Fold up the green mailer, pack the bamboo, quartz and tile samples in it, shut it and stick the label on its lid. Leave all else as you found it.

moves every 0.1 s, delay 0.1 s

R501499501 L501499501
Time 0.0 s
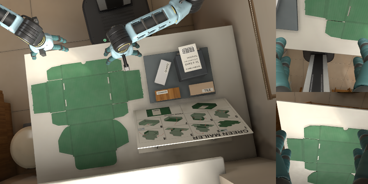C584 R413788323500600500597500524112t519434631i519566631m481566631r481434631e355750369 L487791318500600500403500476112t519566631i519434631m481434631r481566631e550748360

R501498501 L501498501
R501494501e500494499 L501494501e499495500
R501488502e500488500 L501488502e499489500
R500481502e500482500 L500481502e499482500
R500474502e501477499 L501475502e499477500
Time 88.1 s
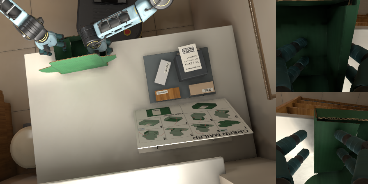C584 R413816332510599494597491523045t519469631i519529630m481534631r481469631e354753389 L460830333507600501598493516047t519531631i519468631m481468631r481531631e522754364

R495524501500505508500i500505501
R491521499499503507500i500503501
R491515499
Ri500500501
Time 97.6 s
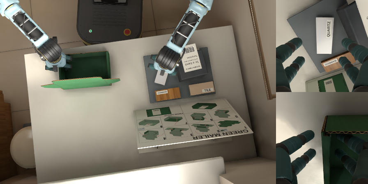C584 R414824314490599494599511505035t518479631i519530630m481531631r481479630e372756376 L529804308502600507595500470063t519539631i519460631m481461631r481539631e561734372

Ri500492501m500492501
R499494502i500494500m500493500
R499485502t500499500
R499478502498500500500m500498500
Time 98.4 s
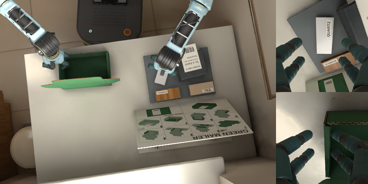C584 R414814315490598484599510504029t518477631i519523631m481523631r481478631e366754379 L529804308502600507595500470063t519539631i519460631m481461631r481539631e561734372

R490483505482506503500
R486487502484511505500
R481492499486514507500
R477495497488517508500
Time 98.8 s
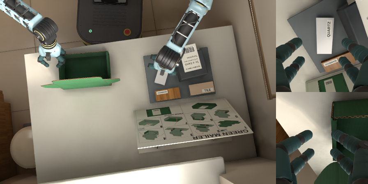C584 R410809315483592466598515491029t518477631i519523631m481523631r481478631e360754383 L528804308502600507595500470063t519539631i519460631m481461631r481539631e561734372

R475496497488518509500
R475496497488518509500
R475496497488518509500
R480496497490515508500
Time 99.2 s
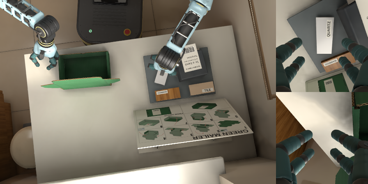C584 R401807314466584459592522468029t518477631i519523631m481523631r481478631e360755385 L528804308502600507595500470063t519539631i519460631m481461631r481539631e561734372

R488498499
R495499500
hold
hold
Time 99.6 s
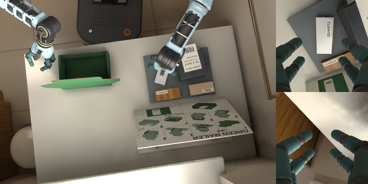C584 R398807313459581457588524460029t518477631i519523631m481523631r481478631e361756385 L528804308502600507595500470063t519539631i519460631m481461631r481539631e561734372

hold
L501499502
L503499504 B502498499
L507499507500499500500e506495504 B504496497
L510499510 B506494495
L513499512500498500500 B507493494
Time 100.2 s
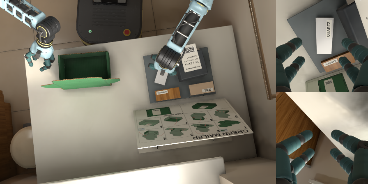C584 R396807312458580458588524459029t518477631i519523631m481523631r481478631e359756384 L528804308502600506595500470063t519539631i519460631m481461631r481539631e561733371

L516500515 B508491493
L520500517500498500500 B509490492
L521499519500498500500 B510490492
L522499519500498500500 B511490492
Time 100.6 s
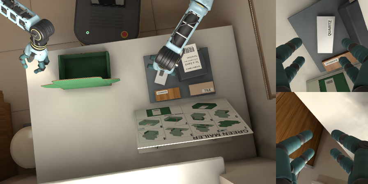C584 R388807310458581459587524457029t518477631i519523631m481523631r481478631e354756382 L528804308502600506595500470063t519539631i519460631m481461631r481539631e561731371

L523499519500498500500 B511489491
L522499518500498500500 B511489491
L520499518501498499500 B510490492
L518499517501498499500 B508491493
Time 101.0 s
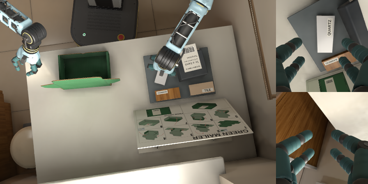C584 R381807307457581460586524455029t518477631i519523631m481523631r481478631e348756381 L528804307502600506595500470063t519539631i519460631m481461631r481539631e560728370

L516499514 B507493494
L513499512500499500500 B505495496
L509500508 B504496498
hold
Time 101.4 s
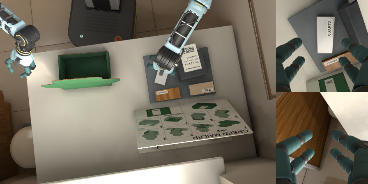C584 R376807306456581460585524454029t518477631i519523631m481523631r481478631e344756380 L528804308502600506595500470063t519539631i519460631m481461631r481539631e559726370

hold
L500499501
hold
L500499501
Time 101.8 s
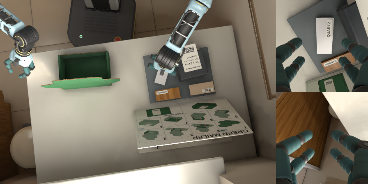C584 R376807306456581460585524454029t518477631i519523631m481523631r481478631e344756380 L529804308502600507595500470063t519539631i519460631m481461631r481539631e559726370

hold
hold
L500516494t500498500i500503500m500504500r500497500
L500534487t500491499i500514499m500515499r500486498
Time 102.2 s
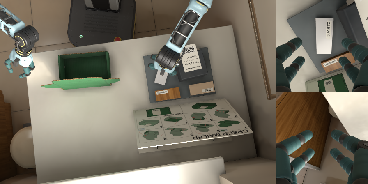C584 R376807306456581460585524454029t518477631i519523631m481523631r481478631e344756380 L529805308502600506595500470062t519539631i519461631m481461631r481539631e559726370

L500548488t500496500i500507500m500507500r500493500
L499550494t500500501i500499500m500498500r500501500
L500540499t500503500i500495500
L499528502
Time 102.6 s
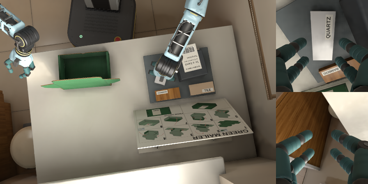C584 R376807306456581460585524454029t518477631i519523631m481523631r481478631e344756380 L529822304502600507595500470055t519536631i519465631m481466631r481534631e553734365

L500520502
L499516502
L500511501
hold
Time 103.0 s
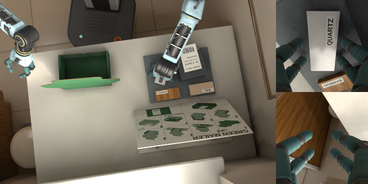C584 R376807306456581460585524454029t518477631i519523631m481523631r481478631e344756380 L529828304502600507595500470057t519536631i519464631m481464631r481536631e551737364

hold
hold
Lt500495500i500505500m500505500r500495500
hold
Lt500495500i500505500
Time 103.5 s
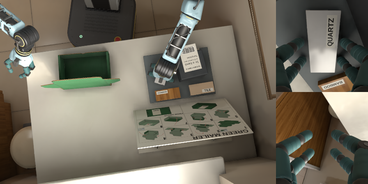C584 R376807306456581460585524454029t518477631i519523631m481523631r481478631e344756380 L529828304502600506595500470050t519533631i519467631m481466631r481534631e551737364

Lt500495500i500505500m500505500r500495500
Lt500501500i500505500r500495500
Li500501500m500505500r500495500
Li500499500m500505500r500499500
Lm500505500
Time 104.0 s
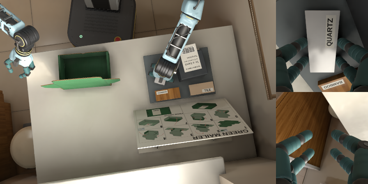C584 R376807306456581460585524454029t518477631i519523631m481523631r481478631e344756380 L529828304502600506595500470048t519533631i519469631m481470631r481532631e551737364

Lm500505500
Lt500499500i500501500m500501500r500498500
Lt500492499i500512498m500511498r500488498
Lt500486497i500522494m500521494r500477494
Lt500483496i500526492m500527491r500472491
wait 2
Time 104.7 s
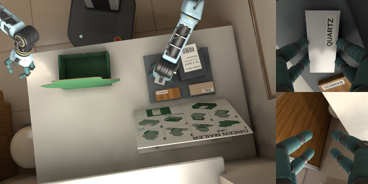C584 R376807306456581460585524454029t518477631i519523631m481523631r481478631e344756380 L529828304502600506595500470042t519530630i519472631m481472631r481530631e551737364

hold
Lr500474492
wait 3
L500492501
L499478501
L499460502
L497445503
L492442506500498500500
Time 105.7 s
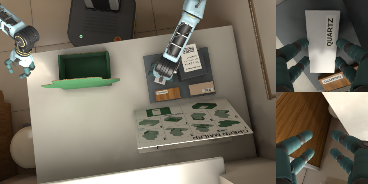C584 R376807306456581460585524454029t518477631i519523631m481523631r481478631e344756380 L529820305502600506595500470042t519530630i519472631m481472631r481530631e555732367

L482450510500494500500
L469464514499488500500
L455480518498483500500
L445490520498479501500e496502494
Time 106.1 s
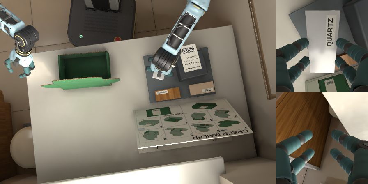C584 R376807306456581460585524454029t518477631i519523631m481523631r481478631e344756380 L520804309502600505598499481042t519530630i519472631m481472631r481530631e558728369

L440496522497477501500
L439498522497476501500
L438499521497476501500
L438499516498481501500
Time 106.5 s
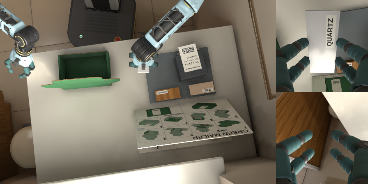C584 R376807306456581460585524454029t518477631i519523631m481523631r481478631e344756380 L502803315501600502600499506042t519530630i519472631m481472631r481530631e554731365

L437499508500488501500
L435499500
L434500492502501501500
L433500487502504501500
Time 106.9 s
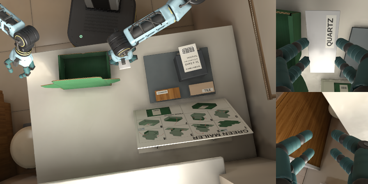C584 R376807306456581460585524454029t518477631i519523631m481523631r481478631e344756380 L480803317500600502598499520042t519530630i519472631m481472631r481530631e542739355

L433499484502506501500
L433499484502506501500
L433499484502506501500e436503473
L442507484502505501500
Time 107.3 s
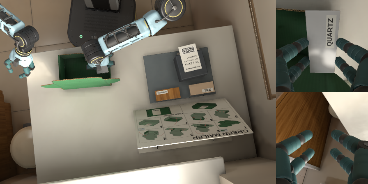C584 R376807306456581460585524454029t518477631i519523631m481523631r481478631e344756380 L454804311500600506599499513042t519530630i519472631m481472631r481530631e521744345

L456520483501504501500
L474525486500503501500
L489518492
hold
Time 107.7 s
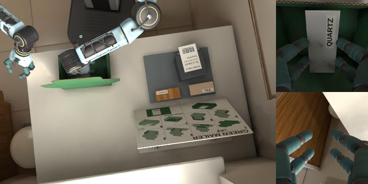C584 R376807306456581460585524454029t518477631i519523631m481523631r481478631e344756380 L442810306500600508600499509042t519530630i519472631m481472631r481530631e507745342

hold
hold
hold
hold
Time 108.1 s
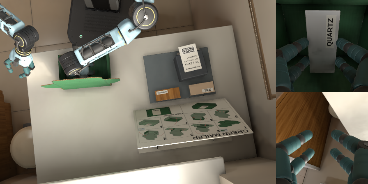C584 R376807306456581460585524454029t518477631i519523631m481523631r481478631e344756380 L442811305500600507600500509042t519530630i519472631m481472631r481530631e507745342

hold
L501500500
hold
L501499500
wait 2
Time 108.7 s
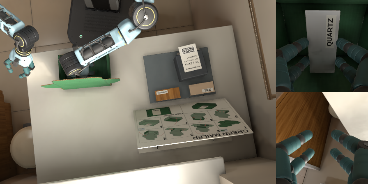C584 R376807306456581460585524454029t518477631i519523631m481523631r481478631e344756380 L442811305500600507600500508042t519530630i519472631m481472631r481530631e507745342

L501520500
L501540499
L501548499
L501541500
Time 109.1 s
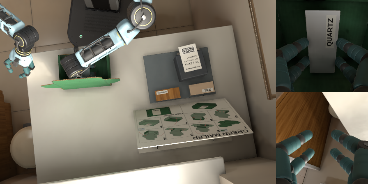C584 R376807306456581460585524454029t518477631i519523631m481523631r481478631e344756380 L443822304500600507600500509042t519530630i519472631m481472631r481530631e503748344

L501529501
L501519501
L501510502
hold
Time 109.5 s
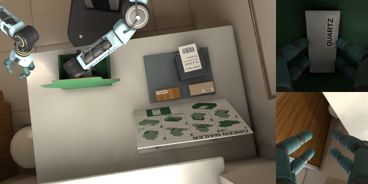C584 R376807306456581460585524454029t518477631i519523631m481523631r481478631e344756380 L443830304500600507600500508042t519530630i519472631m481472631r481530631e500751346

hold
L501501501t500488498i500520495m500520495r500480495
Lt500496500i500507499m500507499r500493499
Lt500501500i500499500m500499500r500501500
Lt500503500i500497500m500497500r500503500
Lt500505500i500495500m500495500r500505500
Lt500509500i500490500m500489500r500509500
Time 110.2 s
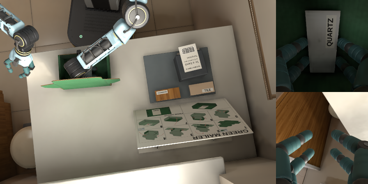C584 R376807306456581460585524454029t518477631i519523631m481523631r481478631e344756380 L443830304499600506600500508048t519533631i519469631m481470631r481532631e500751346

Lt500506500i500492500m500488500r500510500
Lm500488500r500510500
Lm500491500
Lr500505500
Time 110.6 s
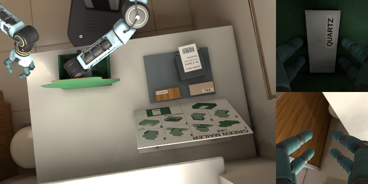C584 R376807306456581460585524454029t518477631i519523631m481523631r481478631e344756380 L443830304499600506600500508062t519539631i519461631m481459631r481541631e500751346

hold
Lm500499500
Lm500500501r500501501
Lm500501501r500500501
L500498501m500502501r500499501
L500486502m500503500r500498500
L501471502m500504500
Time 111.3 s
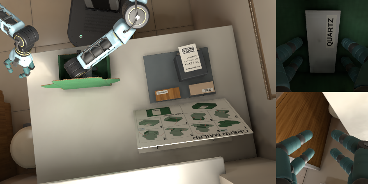C584 R376807306456581460585524454029t518477631i519523631m481523631r481478631e344756380 L443830304500600506600500508063t519539631i519461631m481457631r481543631e501750346

L501453504r500497500e518485491
L504443507e521482490
L513445510500499500500r500498500e528483493
L525455512500498499500e535486498
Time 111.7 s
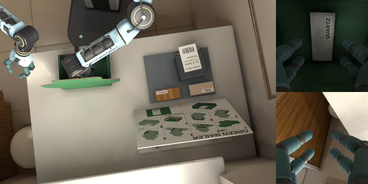C584 R376807306456581460585524454029t518477631i519523631m481523631r481478631e344756380 L443814306499600506600500509063t519539631i519461631m481460631r481540631e509745343

L541471515499496499500
L554484517499495499500
L563492520499495500500
L567496521499495499500
